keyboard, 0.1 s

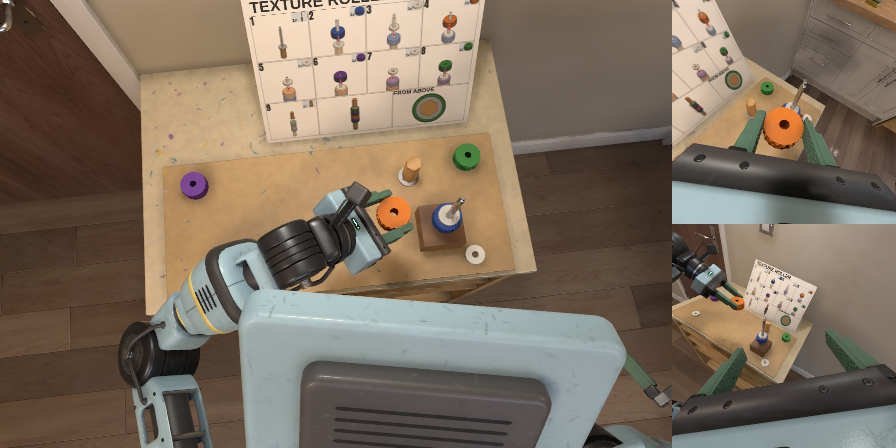R 371 624 50, -43 42 80, 69 -41 59, 110. L 85 778 209, 69 59 42, 51 1 -86, 50. Base. Camera 1030, 0 97 24, 100 0 0

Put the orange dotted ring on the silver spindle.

L> d21 r4 w6 e2 x9
